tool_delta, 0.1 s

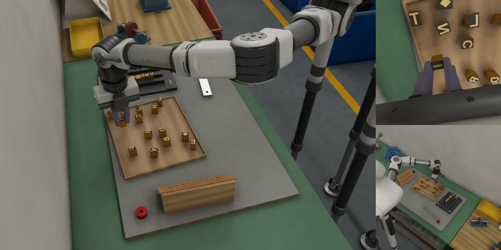R -207 709 781, -1 100 0, 92 1 38, 18. Base. Camera 772, -2 68 73, 100 3 0

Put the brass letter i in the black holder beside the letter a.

R508507479500500492482 B500500500
